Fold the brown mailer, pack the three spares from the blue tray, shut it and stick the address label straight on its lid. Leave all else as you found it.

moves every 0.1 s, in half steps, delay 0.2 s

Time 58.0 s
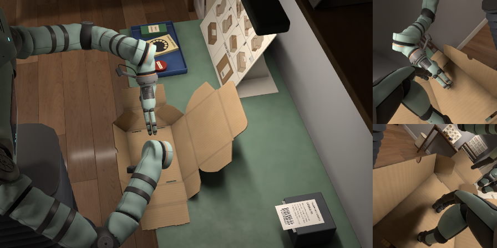C548 R468818488500600500485500599054t513506604i517573605m503573605e442782401 L466794514500600500479500598081t513518599i517402599m504401600e414769586

L498516496t500494503i500504503
L498516498t500493502i500506503m500508502
L498514498t500494502m500505501
L496514496t500492501i500507501m500507500
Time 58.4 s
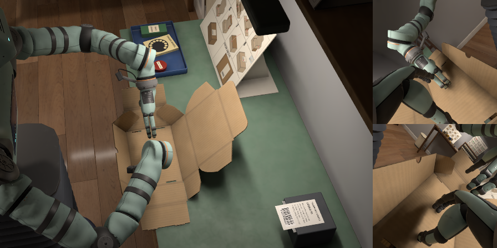C548 R468818488500600500485500599054t513506604i517573605m504573605e442782401 L465797513500600500479500598081t513512603i517409603m504409604e413772585

L496516496t500492501i500509501m500506501
L498520496i500506500m500506500
L500532496t500496500i500505500m500506500
L500548496t500496500i500505500m500505500
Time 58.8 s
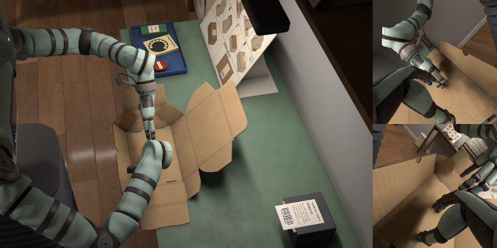C548 R468818488500600500485500599054t513506604i517573605m504573605e442782401 L465801512500600500479500598071t513502605i517419605m504417605e412774584

L498562496i500505500m500505500
R500510498t496496500i500502501m499507502 L498568496t500497500i500504500m500504500
R500498498t496495499i500502500m499508501 L497560494t500497500
R505482490496504502500t500497500m499508501 L497540492t500494500i500505500m502498500e491528485
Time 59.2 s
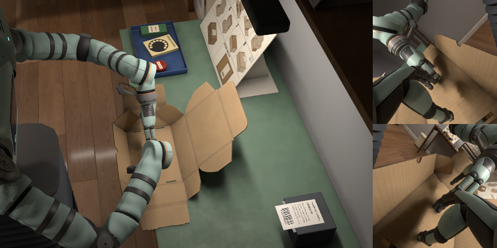C548 R468818487501600501485499599054t512506605i517573605m504573605e442782400 L465812512500600499478501598057t513498605i517425605m502431605e409779583

R516460463492518503500t502500500 L495520493t500501500i501501500m503497500
R526442440490530503500t503501500m498505499 L492514497t500498500i501501500
R531440431490532503500t502502500m499499499 Lt500492500i501503500m501500500
R535446429490532503500m500495499 Lt501487500i501506500m500502500
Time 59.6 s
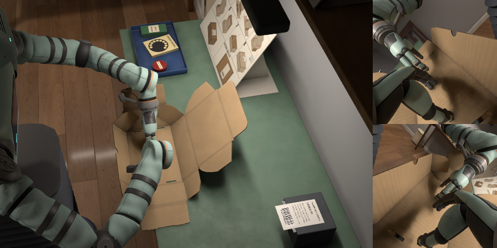C548 R471812482500600497493503600062t511503604i517575605m503580607e443779397 L465818511500600499478501597057t512499604i517428605m503429604e408784581

R543458432489532505500 Lt501485500i501507500
R553468433489534505500 Lt501487500i501506500
R559472436490532503500 Lt501491500i501503500m500500501
R562478442490532501500 Lt501494501i501501501
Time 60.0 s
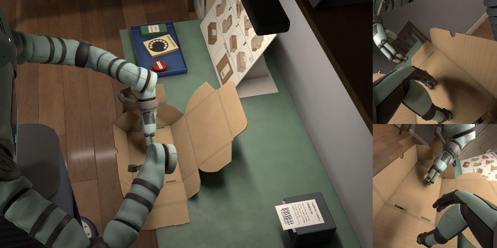C548 R479802466495599491518510598059t512504604i517575605m503576606e443768386 L465818511500600500478500598053t511495604i517430605m503430604e407784580

R563486454490532501500 Lt501497501i500500501m500498501
R565498472490532503500 Lt501498500i500499500
R566518503490532503500 Lt501499500
R558536526490532501500 Li501498500
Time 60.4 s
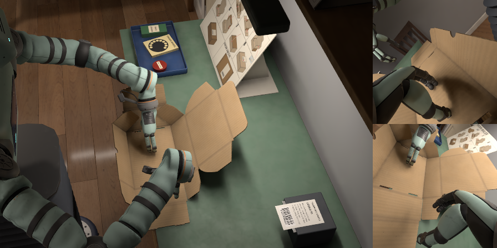C548 R493798454490598485541518589059t512504604i517575605m503575606e443761383 L465818511500600500479500598050t512493605i517430605m503430605e408784580

R532548525492530499500e513526546 Lt501500500
R501546514494522499500
R474520503500502496500
R458494498507486495500
